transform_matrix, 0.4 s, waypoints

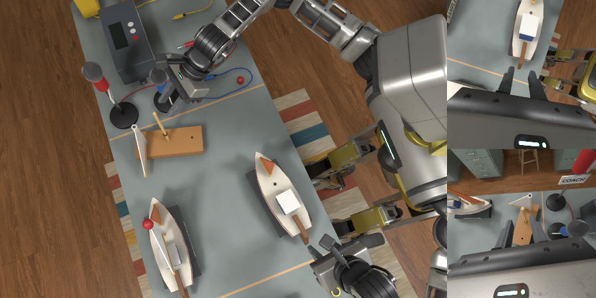R 587 -237 222, 64 18 -75, 29 -96 2, 34. L 324 176 157, 12 -49 -86, -97 -23 -1, 30. Base. Camera 513 203 1034, -4 -34 -94, -97 25 -5
right matrix: 0.713 0.288 0.640 0.587 0.229 -0.957 0.175 -0.237 0.663 0.022 -0.748 0.222; gripper: 0.034
left matrix: 0.198 -0.973 0.121 0.324 -0.842 -0.232 -0.487 0.176 0.502 -0.006 -0.865 0.157; gripper: 0.030
base: 0.000 0.000 0.000

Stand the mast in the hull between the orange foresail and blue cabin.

right matrix: 0.710 0.287 0.643 0.627 0.201 -0.958 0.206 -0.231 0.675 -0.017 -0.738 0.179
